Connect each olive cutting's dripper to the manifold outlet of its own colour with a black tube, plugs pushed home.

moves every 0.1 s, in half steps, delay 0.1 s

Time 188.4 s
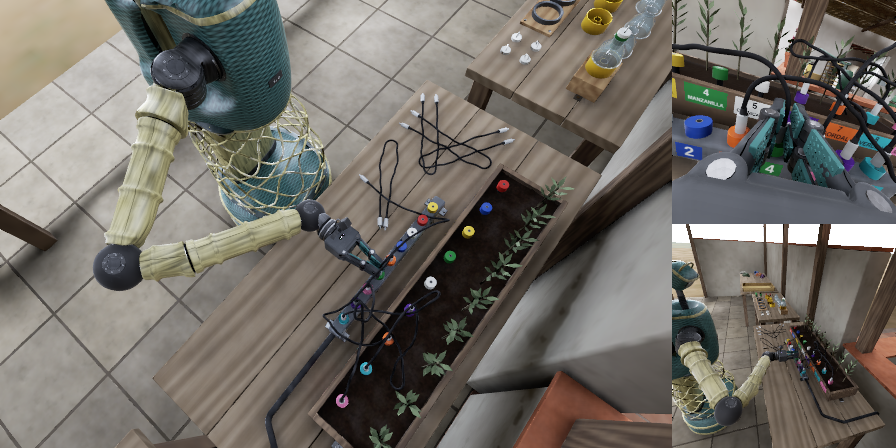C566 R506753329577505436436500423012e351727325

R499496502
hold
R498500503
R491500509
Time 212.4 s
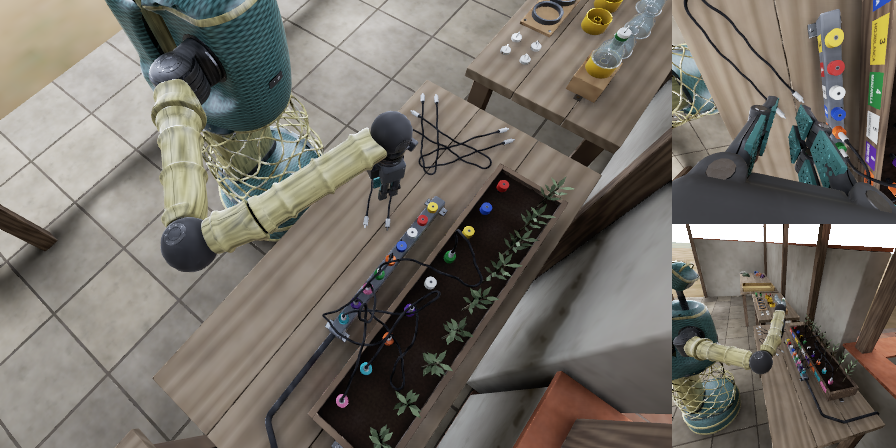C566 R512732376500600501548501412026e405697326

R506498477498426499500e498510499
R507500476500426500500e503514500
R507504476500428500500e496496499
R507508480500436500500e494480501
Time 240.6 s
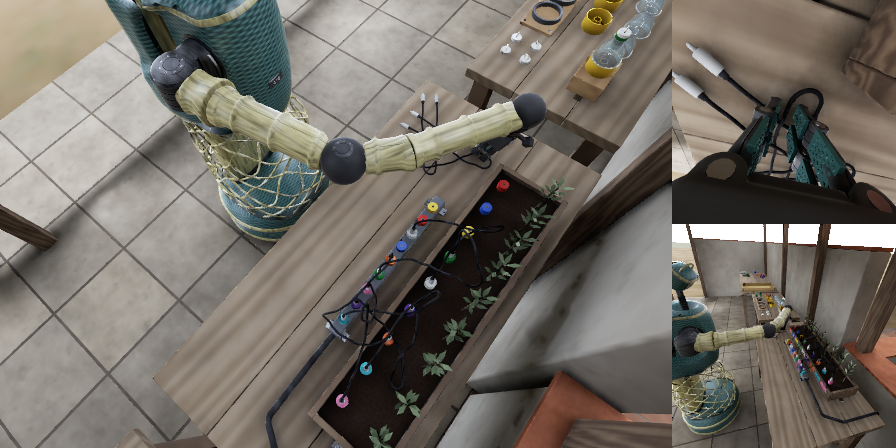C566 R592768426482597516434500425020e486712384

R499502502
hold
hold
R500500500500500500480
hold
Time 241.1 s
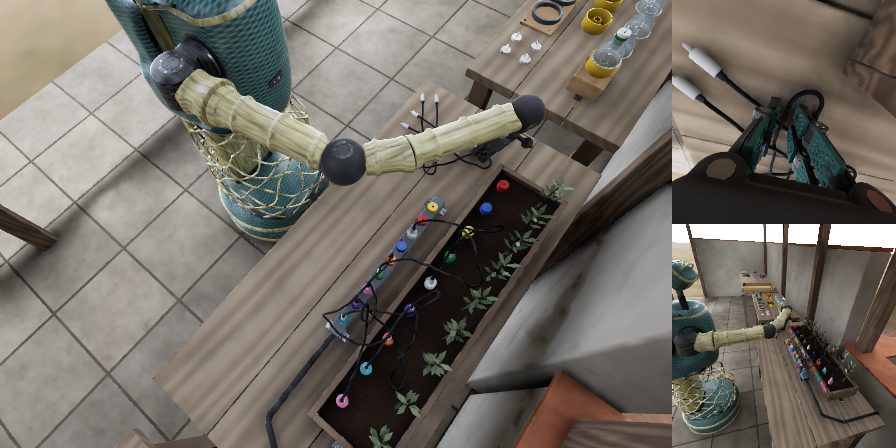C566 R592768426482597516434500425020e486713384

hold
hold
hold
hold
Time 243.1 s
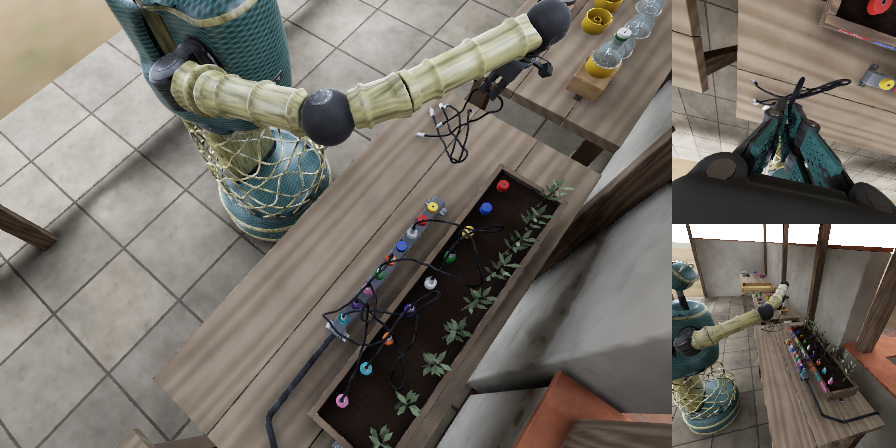C566 R580703435482597516434500425005e478666386

R483412513e486434527
R487420511e490452525
R491436509
R494448505
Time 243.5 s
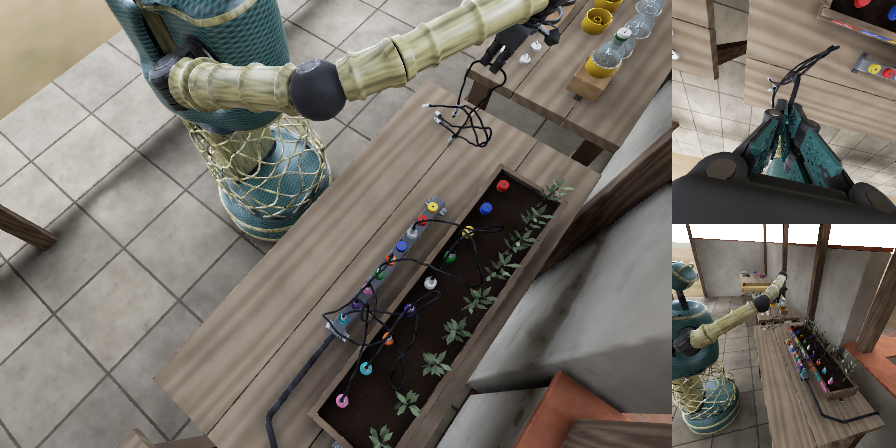C566 R577685437482597516434500425005e475654391

R496462502
R499472502
R500482500
R500488500
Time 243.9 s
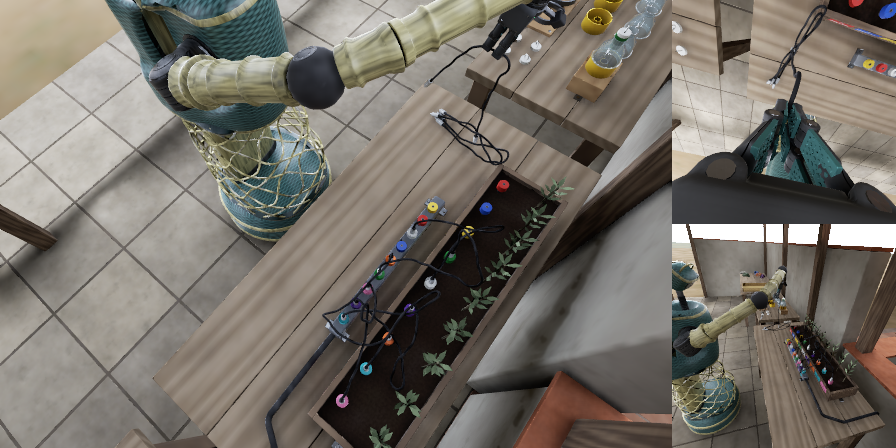C566 R576677438482597516434500424005e475652394

hold
R499498502
hold
hold
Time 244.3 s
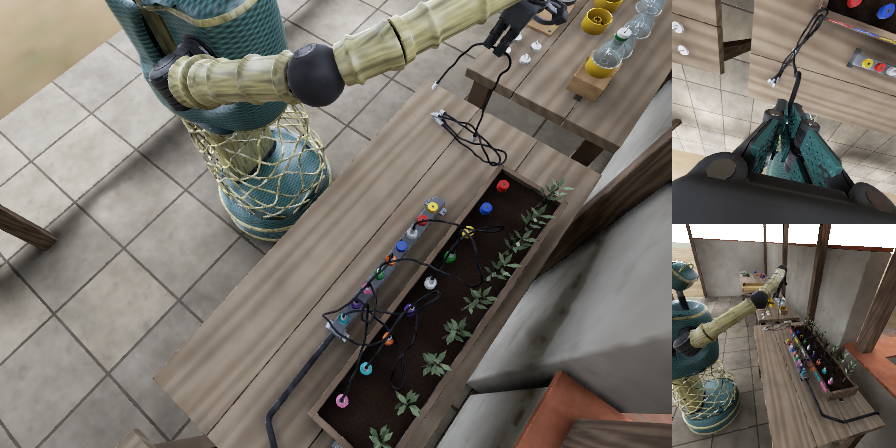C566 R576676438482597516434500424005e475651394

hold
hold
hold
hold
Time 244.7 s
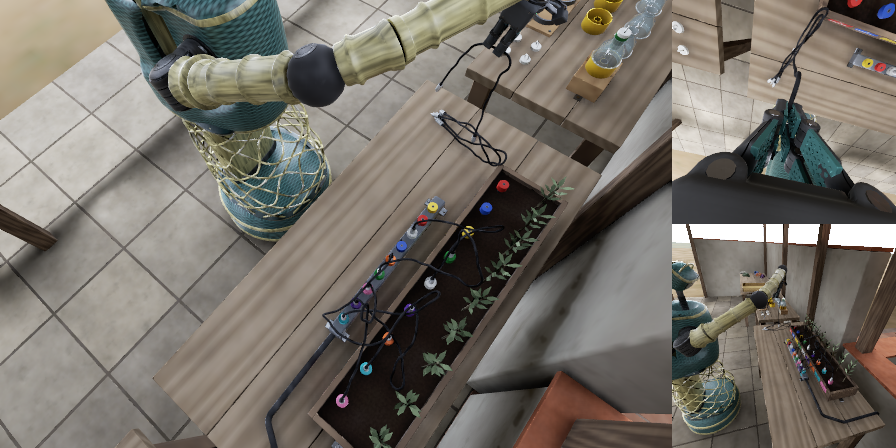C566 R576676438482597516434500424005e475651394

hold
hold
hold
hold
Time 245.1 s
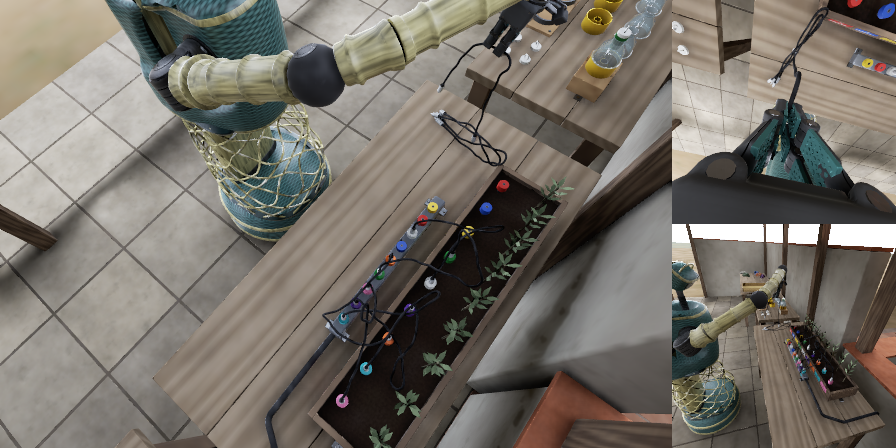C566 R576676438482597516434500424005e475651394

hold
hold
hold
hold
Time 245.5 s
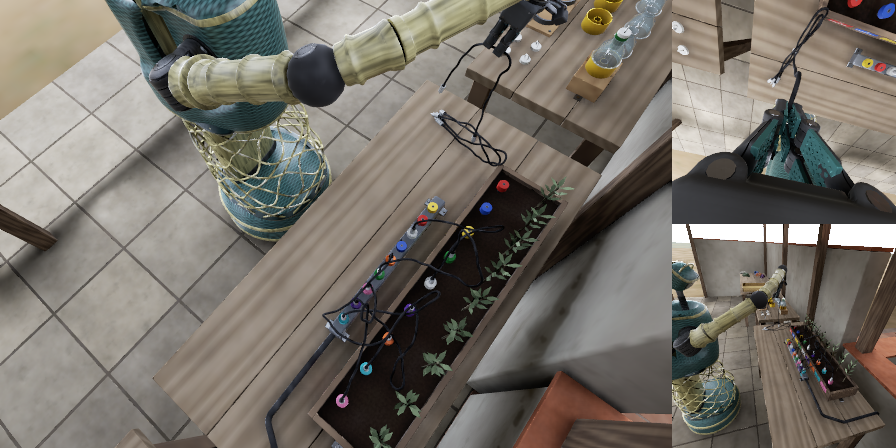C566 R576676438482597516434500424005e475651394

hold
hold
hold
R487500501
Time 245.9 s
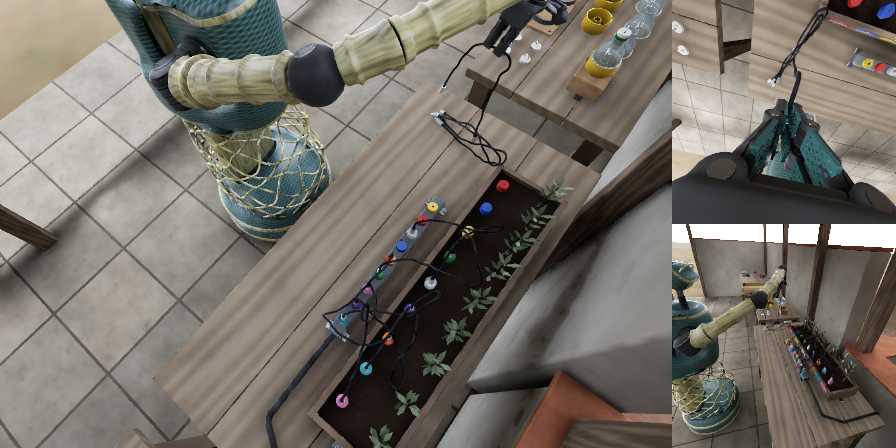C566 R576676438482597516434500424005e475651394

R472502502
R457502501500504500500
R452504502502510501500
R450504504502526501500
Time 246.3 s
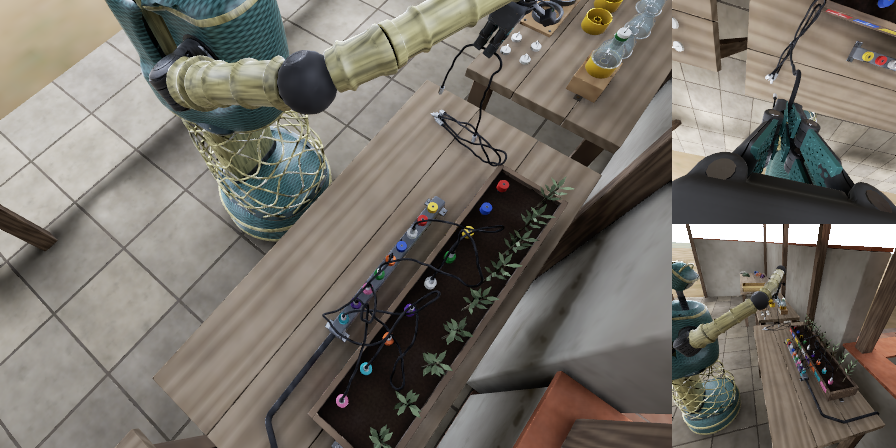C566 R568677438483597516432500427005e469650386

R448504504500542500500
R440504504500552500500
R433506504502556501500
R428508505502558501500
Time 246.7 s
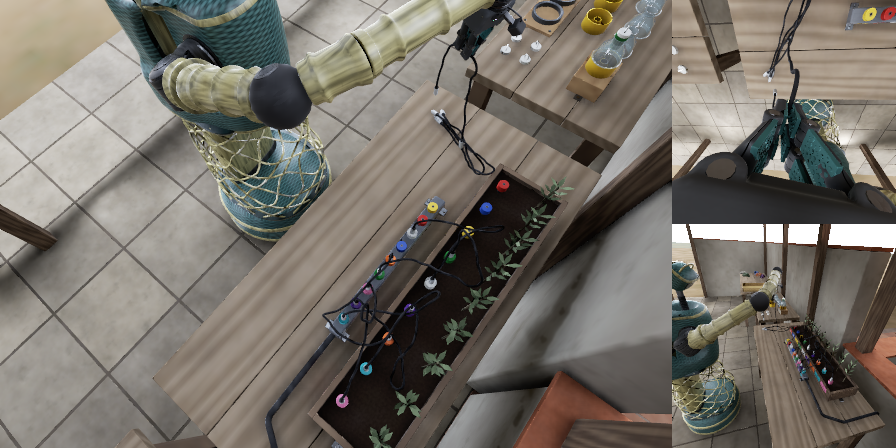C566 R555679439490597521410500456005e456645374

R425508505502560501500e419474445
R426506504500560500500e418472453
R430506504500558500500
R432506505502558501500
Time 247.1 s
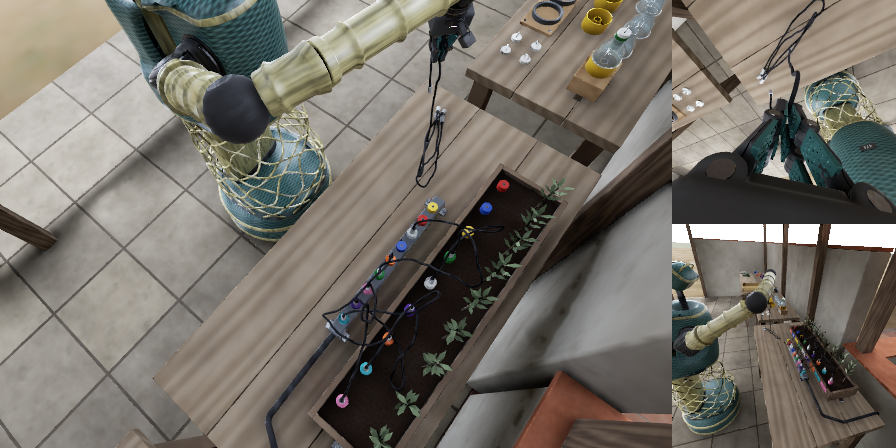C566 R540681440500597524400501499005e438638364

R432506503502558501500
R430512494500558500500
R430518484500556500500
R429524472502554501500e411480476
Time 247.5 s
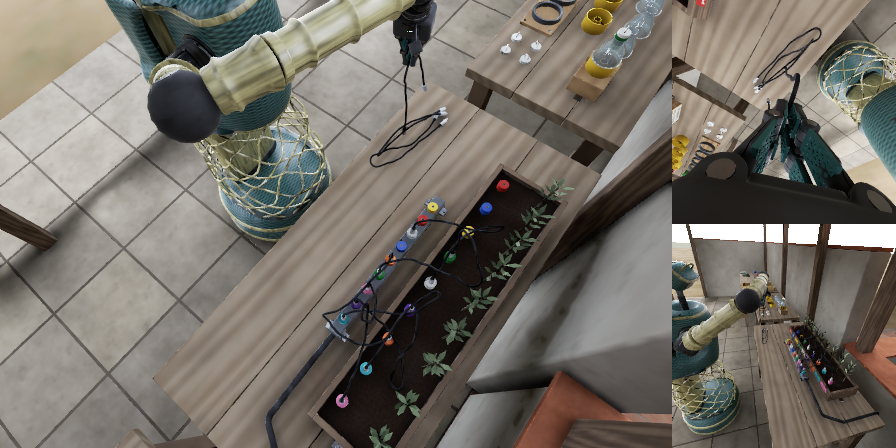C566 R524684439511597522409501541005e418629360

R429530462500548503500e413488474
R429534454499534502500e415500471
R432534447499518502500
R437538433499508502500
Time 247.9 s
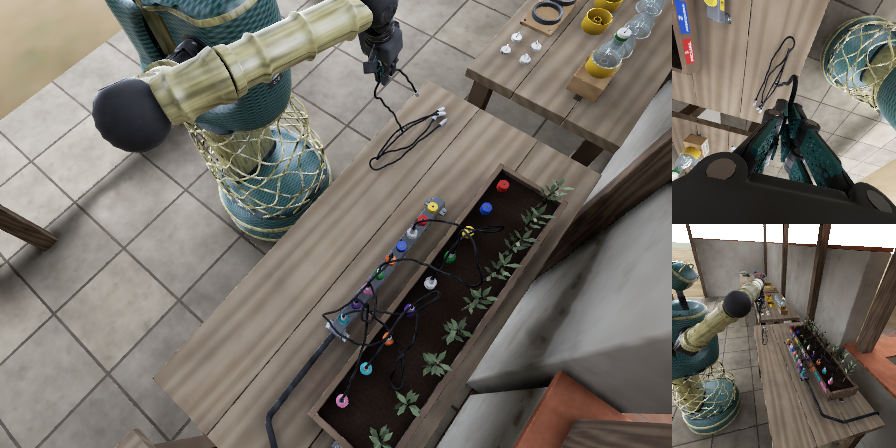C566 R509691430516597519423500564005e400630353

R447544420
R456546410500504500500e431550453
R465548401500508500500e434554455
R469550396499510502500e436554459
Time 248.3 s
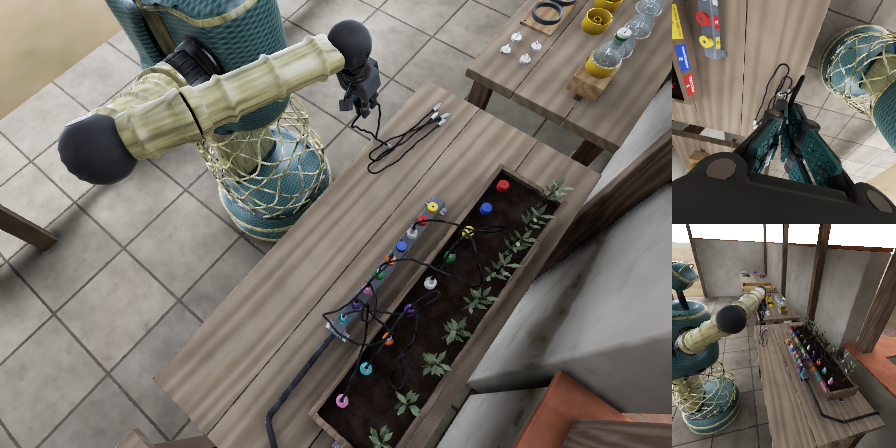C566 R499701410517597518426500567005e384640343

R470552395499512502500
R469554396499514502500
R466558400497514500500
R467560402497514500500
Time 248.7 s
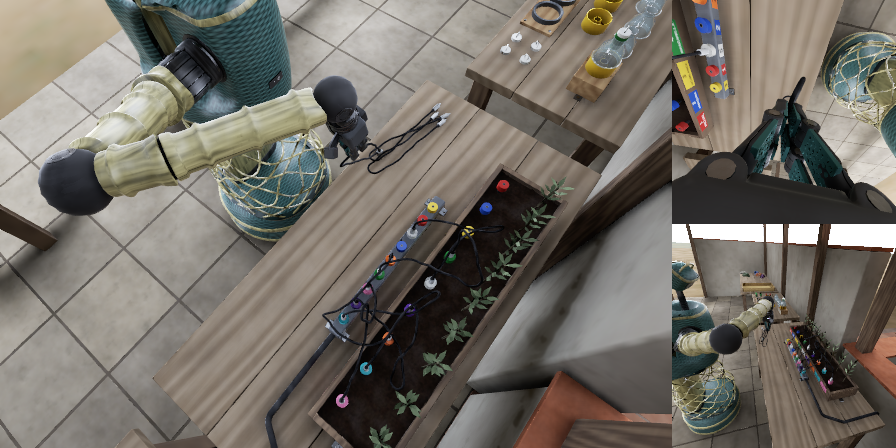C566 R492714387518597517433500574005e369652336

R470564405498512499500e443560476
R467570412e446564479
R462580419499502502500e447562482
R455586429
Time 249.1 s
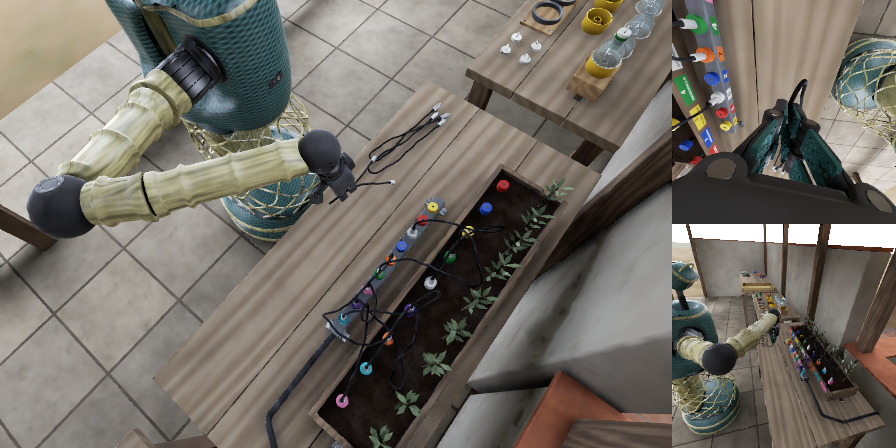C566 R484729368519597516437500577005e357665331

R452590436
R458584443
R468578448498498499500
R478574455498492499500
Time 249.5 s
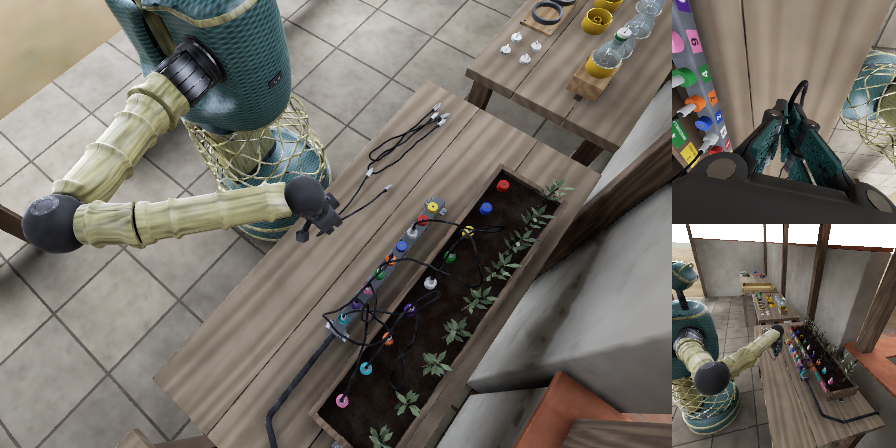C566 R475748354519597516436500577005e346677329

R482570463499488502500
R487560471499490502500
R489552475500494500500
R494540481498496499500
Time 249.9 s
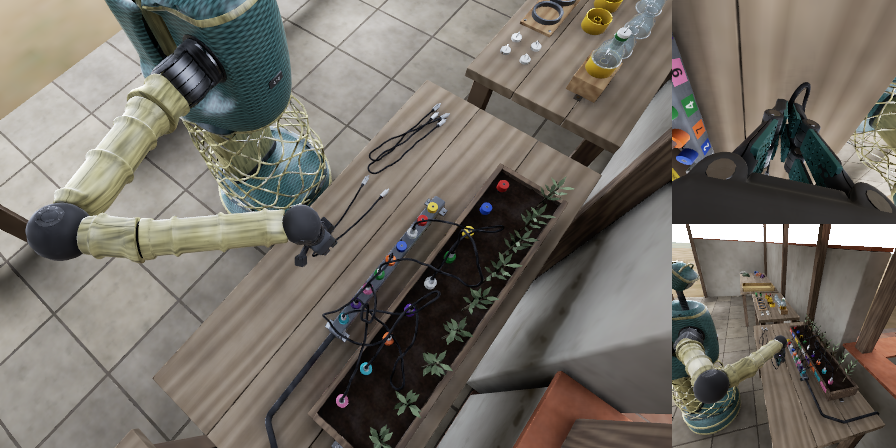C566 R472762347517597517431499572005e344683328

R502528484
R505520489e508510496
R507514493
R505510496
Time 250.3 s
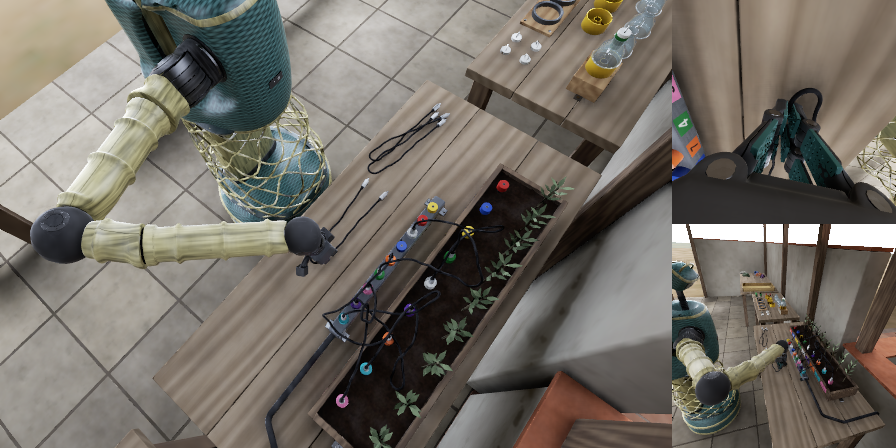C566 R473767344517597517430500572005e346685327

R504504498
hold
hold
hold
hold
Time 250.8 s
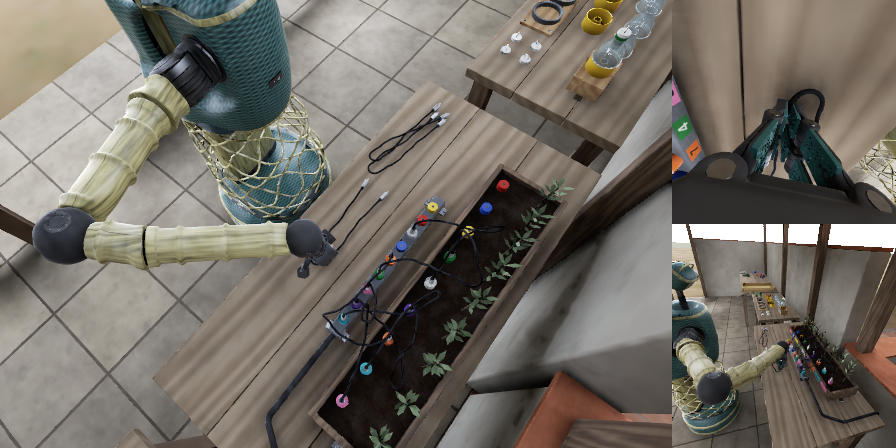C566 R473768344517597516430500572005e346685327

R499500502500500500521
hold
hold
R502498501
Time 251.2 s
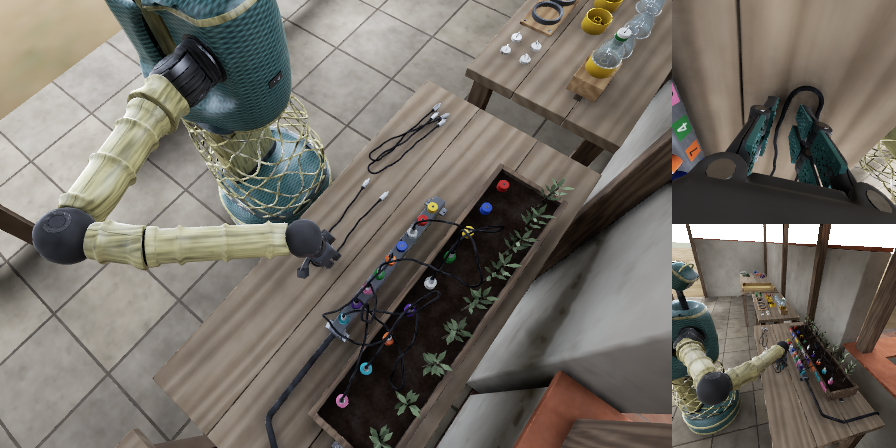C566 R473768344517597517430500572026e346685327

R502494501
R502488501
R500480500
R500470500
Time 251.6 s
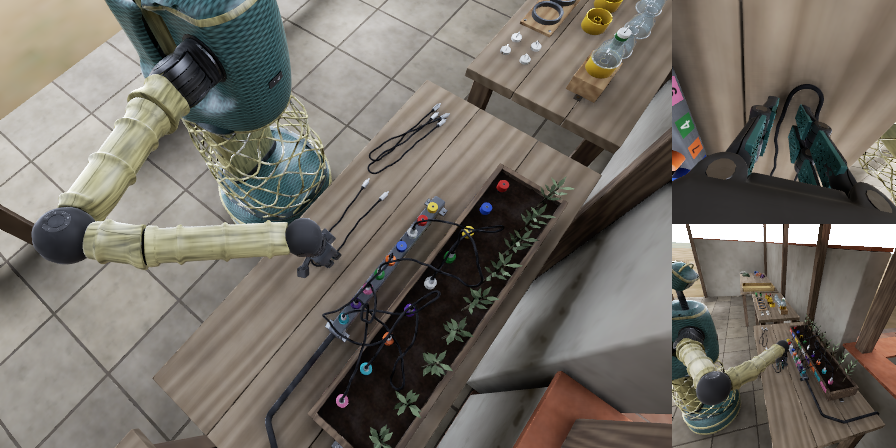C566 R473766344517597516430500572026e346684327

R500470503
R500476503
R502486501
R500494500
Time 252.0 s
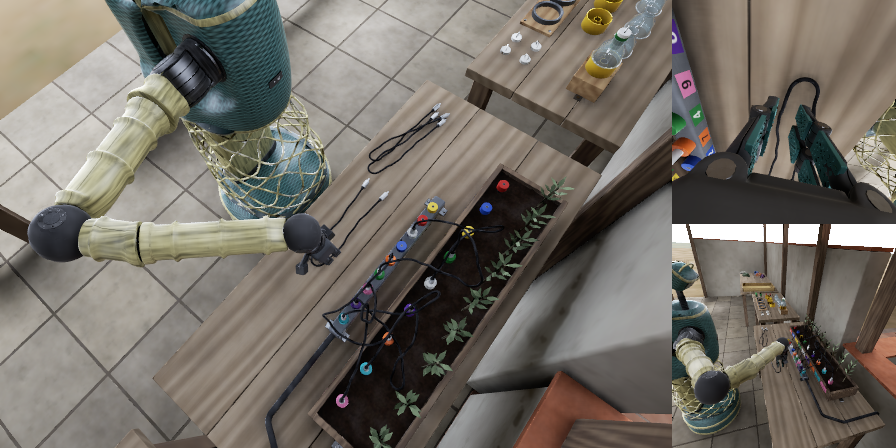C566 R473761344517597516430500572026e345683328

hold
hold
hold
R502488504
R507474507
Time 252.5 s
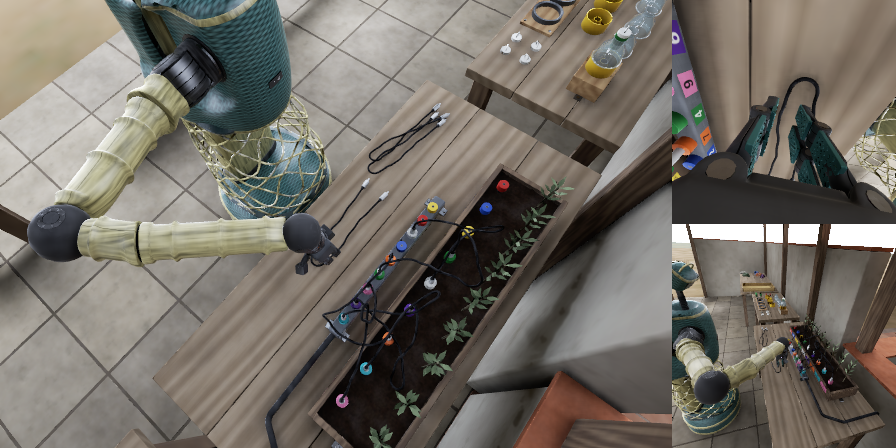C566 R473760344517597517430500572026e345683328

R518462520499500502500
R534456539498500503500
R556458562493500507500
R574466582490500510500e609436502
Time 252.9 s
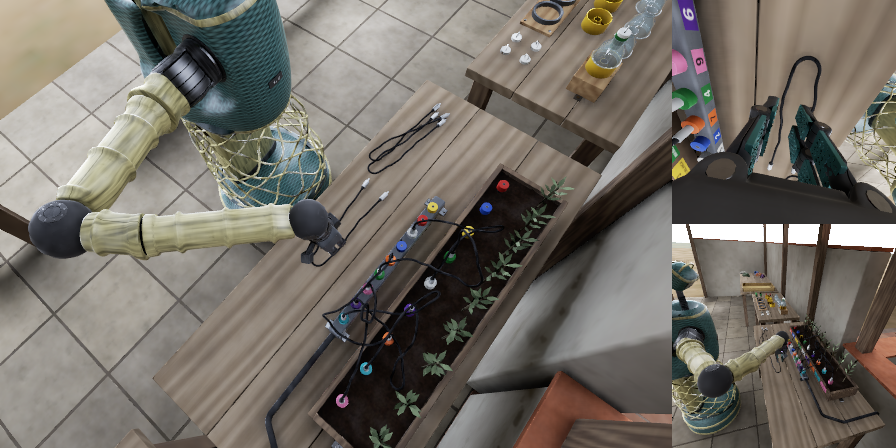C566 R480751352515598514430500572026e354674328

R581482593490498510500
R582496595490498510500
R580508594490498510500
R578518590490500510500
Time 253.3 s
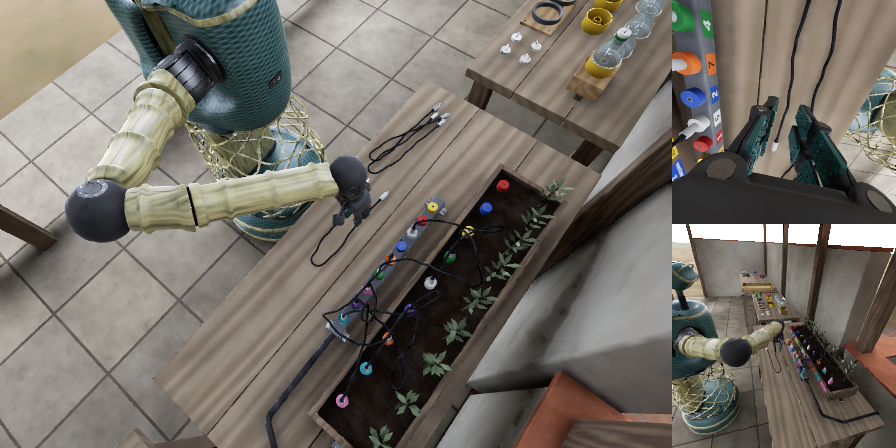C566 R498750372506600506429500571026e384660332

R569528579491500509500e627470532
R555534564493498507500e608488528
R537536544495498504500e576498520
R525534527496500502500e551506512
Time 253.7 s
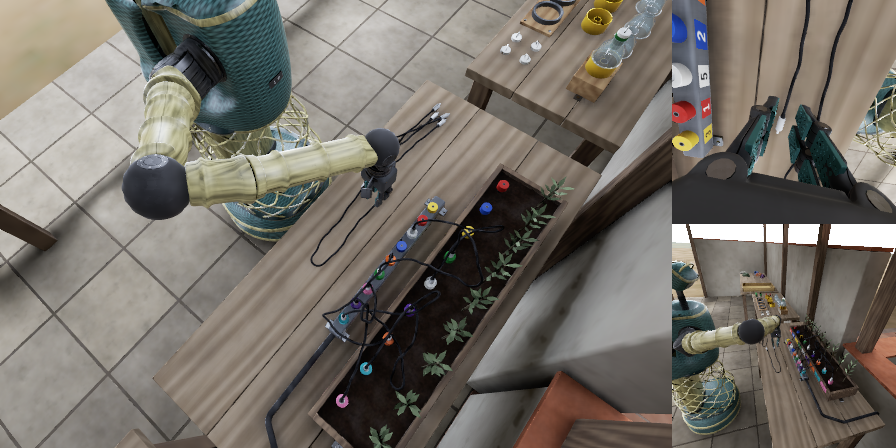C566 R510757386500600500429500570026e408656338

R511526513
R504518505
R500508500
R500502500
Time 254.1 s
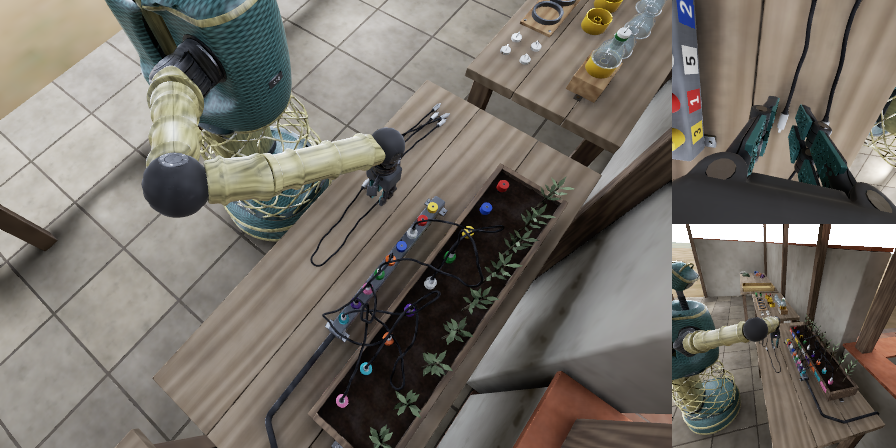C566 R512761388500600499429500571026e412658339

hold
hold
R499504502
R496510502
R496520502
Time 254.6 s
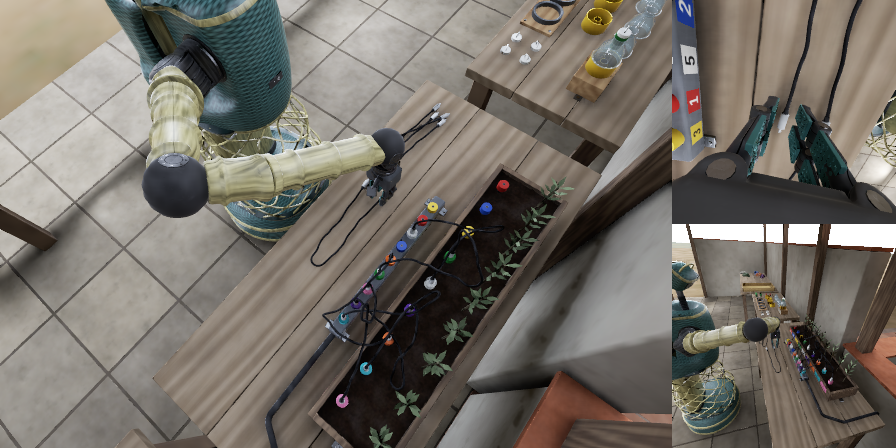C566 R512762388500600500429500571026e413658339

R497526500
R499528502
R499526502
R499522502
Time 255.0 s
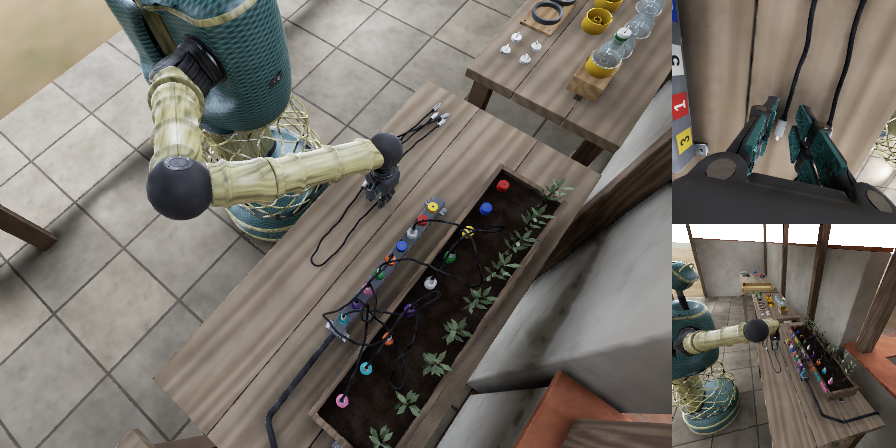C566 R511767388500600500429500571026e414660338

R502516501
hold
R500502500
hold
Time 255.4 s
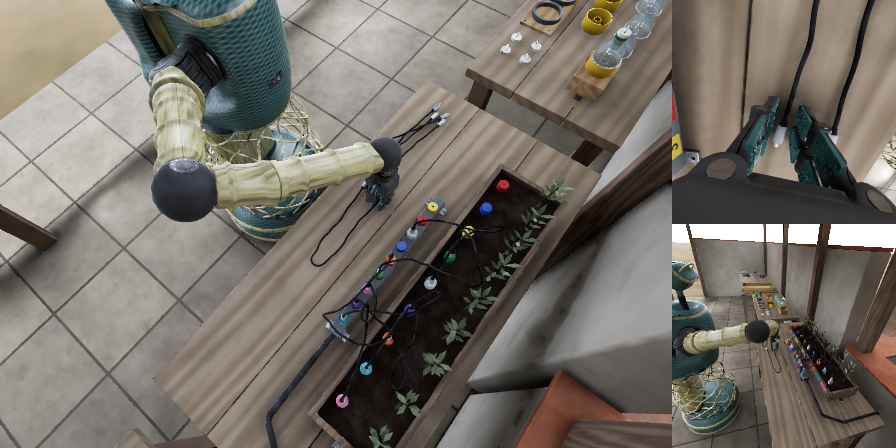C566 R511770388500600500429500571026e415661338

hold
R500500500500500500474
hold
hold
hold
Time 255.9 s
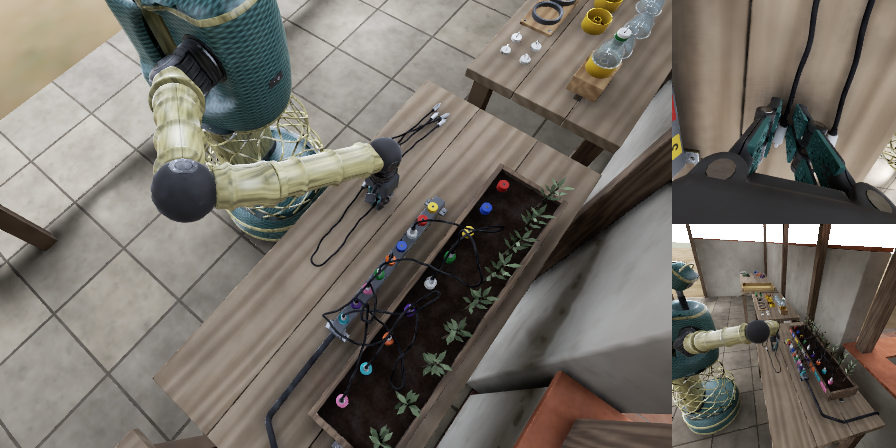C566 R511770388500600500429500571011e415661338

hold
hold
R502488501
R500472500
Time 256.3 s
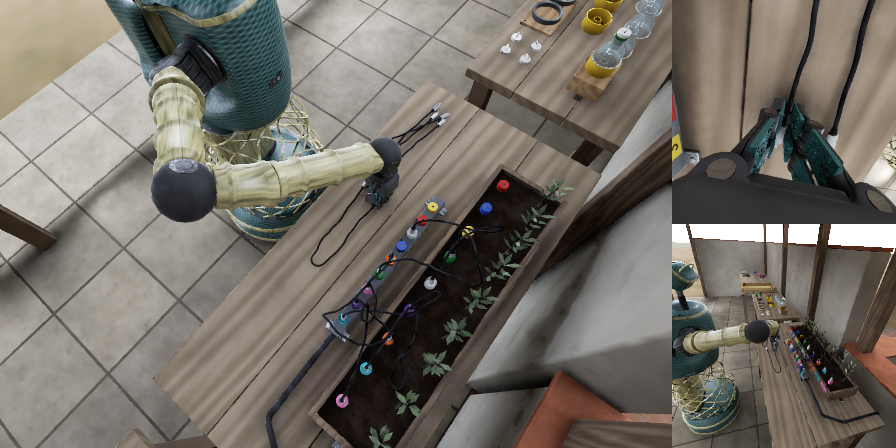C566 R511770388500600500429500571011e415661338

R498450496500498500500
R497432493500492500500
R496426485498474503500e474480501
R495432479493454507500e482484502
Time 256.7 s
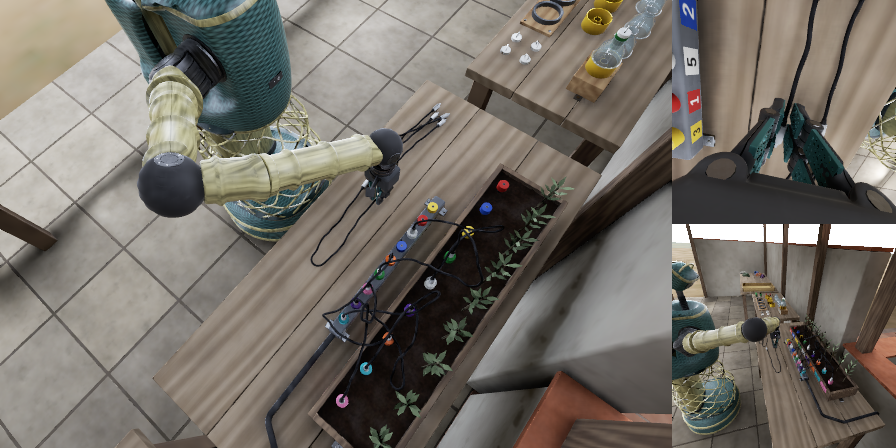C566 R510756386500600499423500564011e409656339

R495448477485444511500
R496462478477444511500
R498470479471446509500
R498476479469446509500
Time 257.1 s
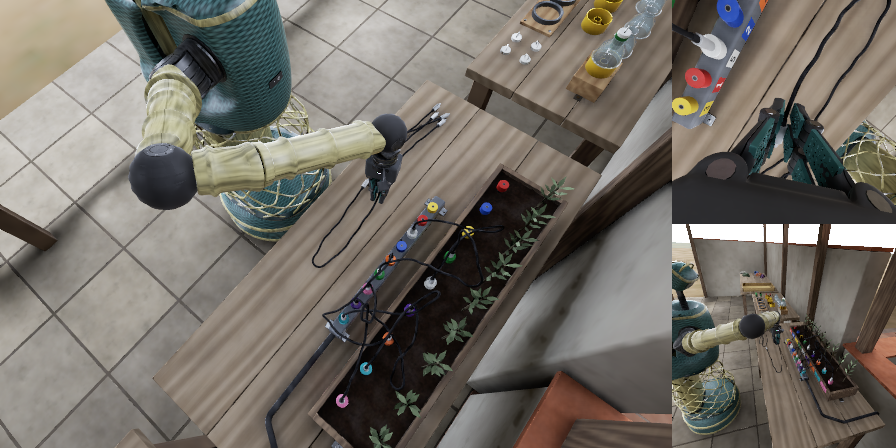C566 R510747381496598483404501527011e410650342

R498478479465446507500
R500482480464448502500e502472518
R501482481462450498500e492474514
R501484478462450495500
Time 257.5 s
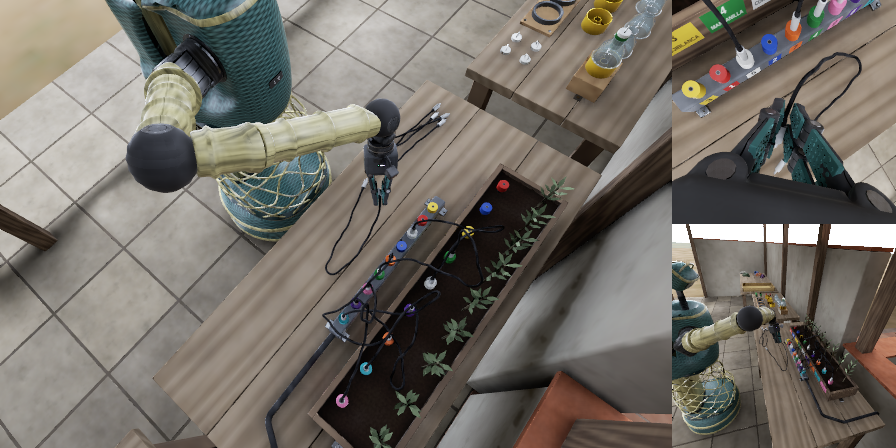C566 R509743376506590458401500488011e410644346

R502484480463450490500
R502484480462452488500
R504484478461454482500
R505486476462456478500
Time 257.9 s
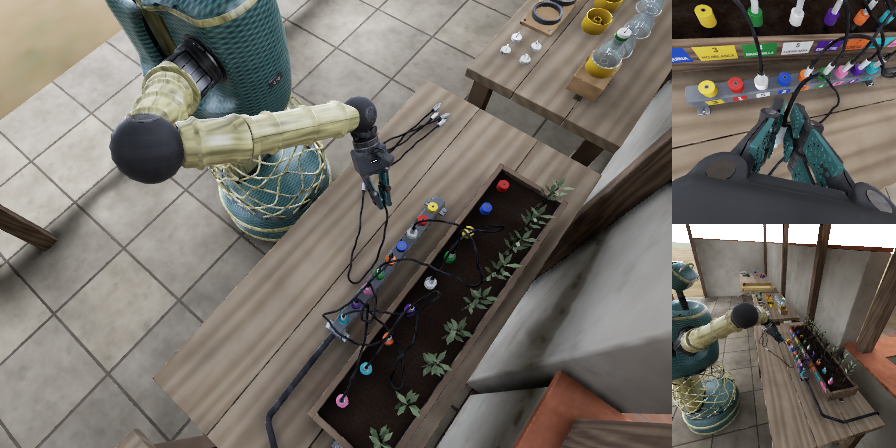C566 R510740371532574440412500453011e404640347

R505486476463458473500
R505488476462460470500
R507490476463466466500
R509490474464472462500
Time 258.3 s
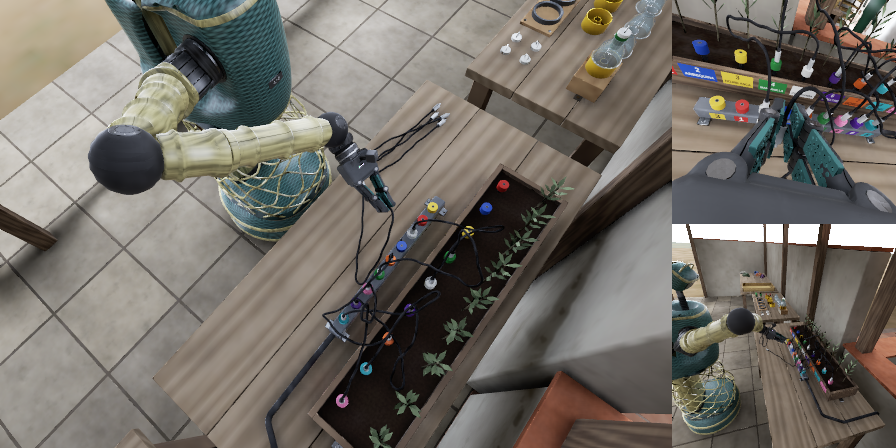C566 R511737366563545437429500429011e395645341

R512492469461482458500
R515496462461490455500
R524510456468496462500
R531522451478500472500
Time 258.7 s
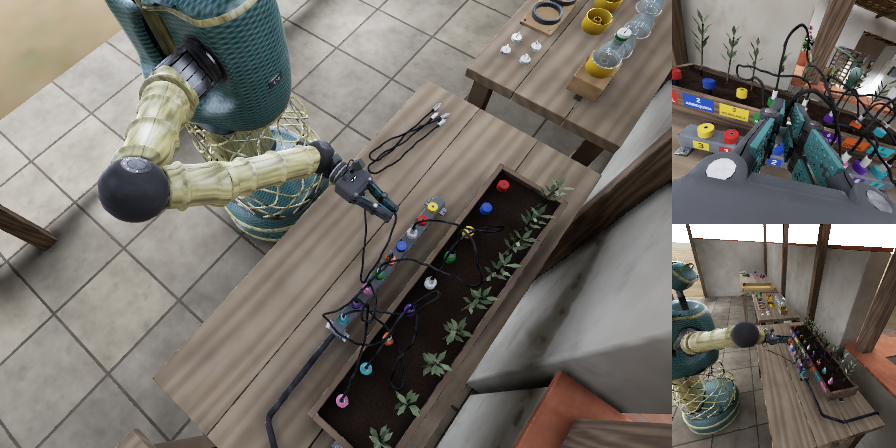C566 R515736358577508437437500423011e397658335

R533532457487500483500
R529536469
R521528481
R513518489
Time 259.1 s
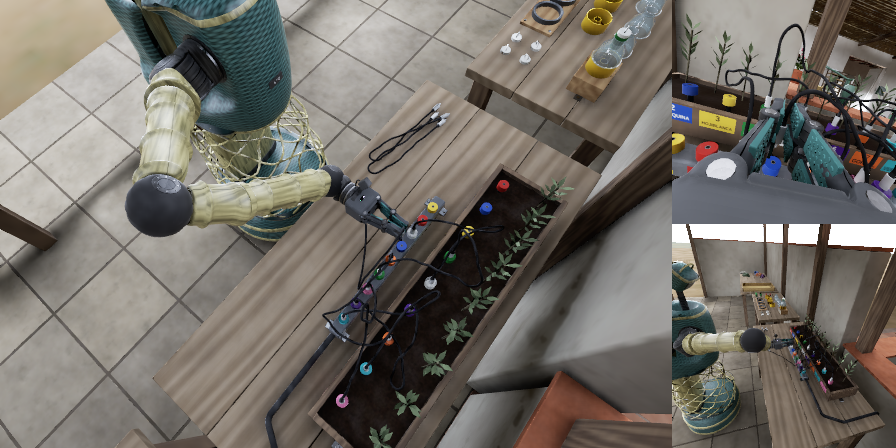C566 R521743351577498437437500423011e403666333

R506510495
hold
R500502500
R500500500
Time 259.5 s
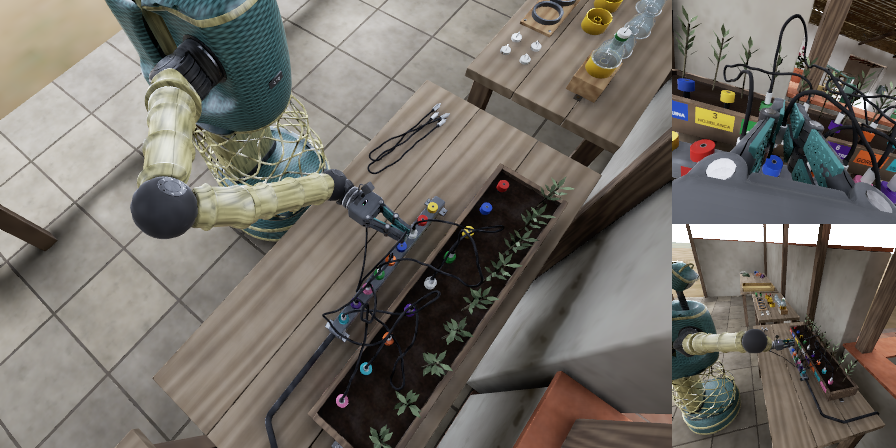C566 R522744350577498437437500423011e404667333

hold
hold
hold
R498504499
R498510496
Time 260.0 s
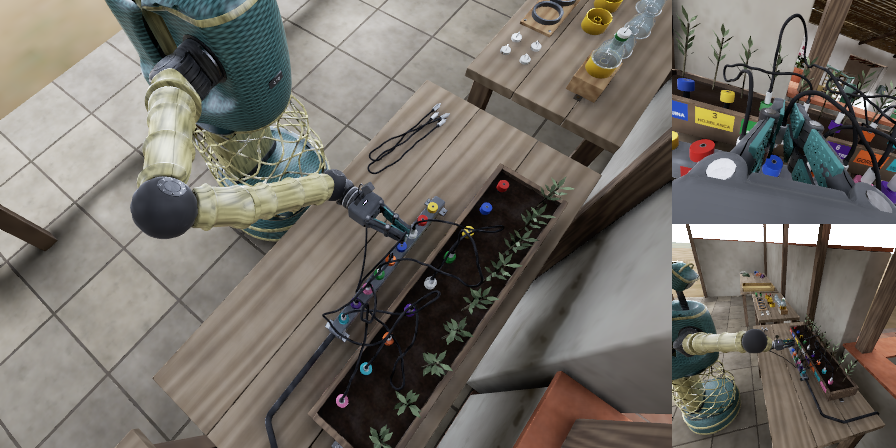C566 R522744350577498436436500423011e404667332

R498516496
R498520496
R498520499
R500518500
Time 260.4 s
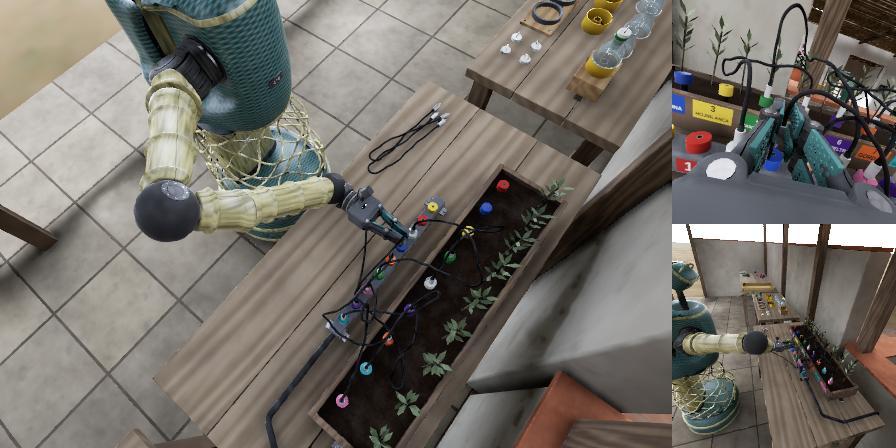C566 R521749349577498437437500423011e405670332

R500516500
R500514500e512504501
R500512500502500501500
R502514501
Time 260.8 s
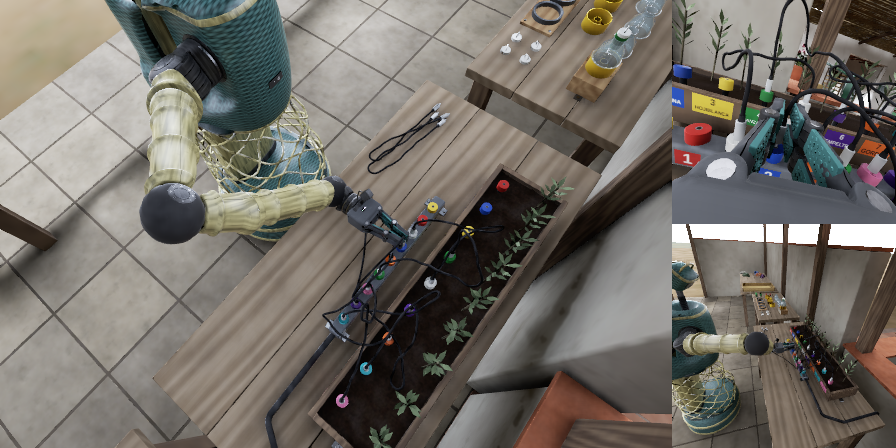C566 R521751349577498436436500423011e406671332

R502516501
R501518498
R501516498502500504500
hold
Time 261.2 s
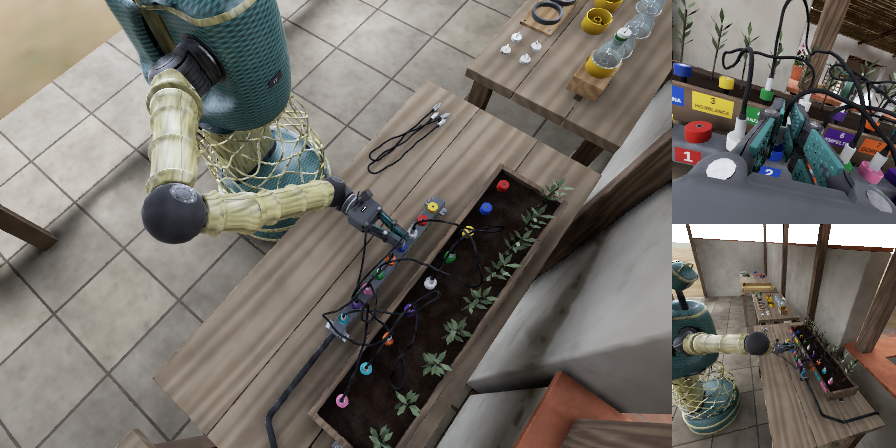C566 R521752349577498436436500423011e407672332

hold
R503524500505500506500
R504534498507500507500
R504540498507500507500
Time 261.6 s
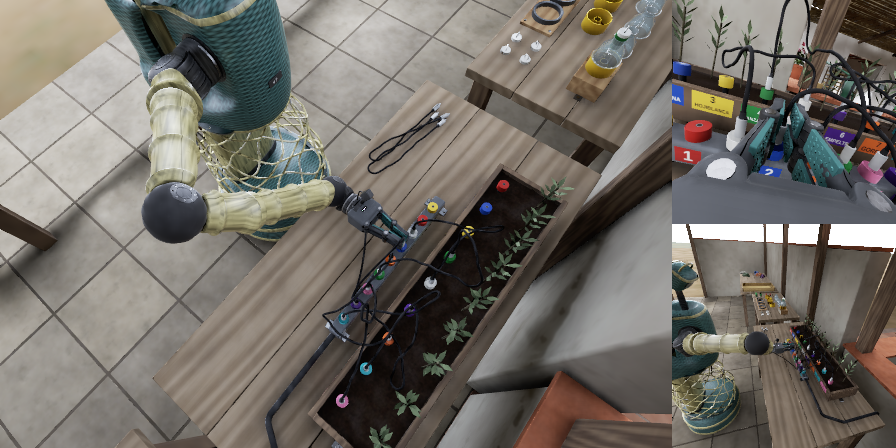C566 R521752349577499436436500423011e407672332

R504542498509498509500
hold
hold
R501522498504500505500
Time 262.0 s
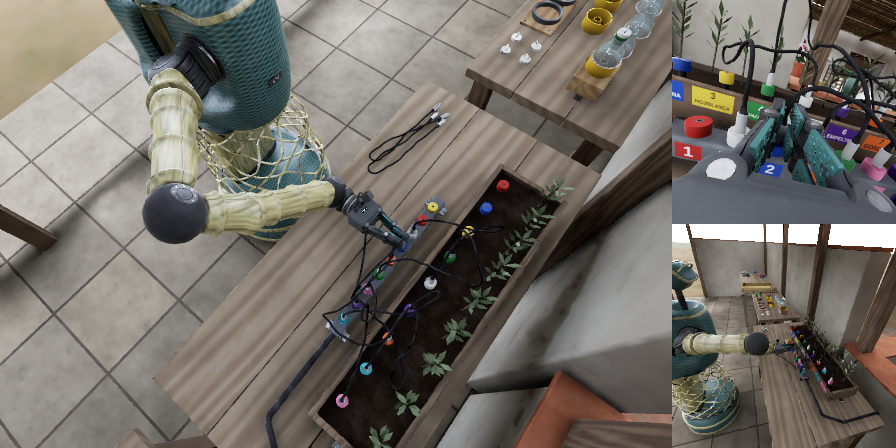C566 R521754349577500436436500423011e407673331

R500512500502500501500
R499502502500500500500
R499494502498500499500
R499492502
